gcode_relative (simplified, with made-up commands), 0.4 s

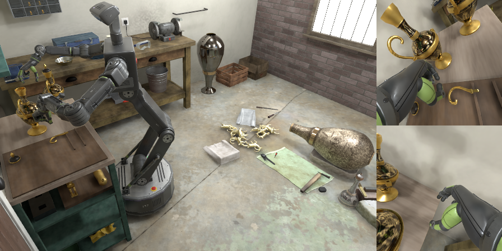R 645 -279 1018, 2 34 -94, 89 42 17, 65, tips 15 7 124, 24 86 125, 6 87 125, -10 40 67, -21 39 60. L 485 141 921, 0 0 -100, -72 70 0, 1, tips 18 -34 104, 19 -58 105, 6 -43 72, -10 -40 64, -21 -39 58. Base. Camera -20 1547 1785, -19 -79 -58, -97 24 0

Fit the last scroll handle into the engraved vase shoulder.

T1 G91 G1 X0.0 Y0.0 Z0.0 A0.0 B0.0 C0.0 S65.2
T2 G91 G1 X5.1 Y6.6 Z-35.5 A-0.2 B-0.2 C6.4 S9.4
T2 M100 (thumb) 0.2 1.0 1.1
T2 M100 (index) -0.6 -4.0 1.1
T2 M100 (middle) 0.0 1.0 0.7
T2 M100 (ring) -1.0 0.0 0.7
